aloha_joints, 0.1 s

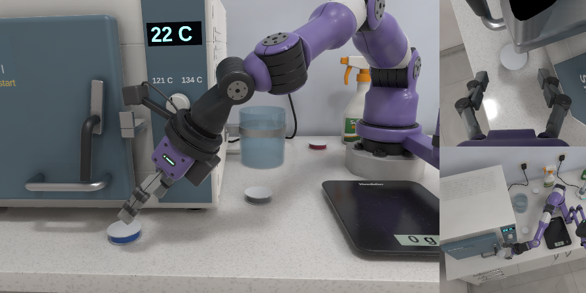R joints -52 60 57 46 37 31, 422 279 60, 60 -17 -78, -28 -96 0, 66. Camera 287 680 259, 7 -95 -29, -100 -7 -3
[-0.900, 1.038, 0.990, 0.802, 0.638, 0.533, 0.80]

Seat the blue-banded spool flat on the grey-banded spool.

[-0.889, 1.061, 0.968, 0.795, 0.635, 0.530, 0.80]
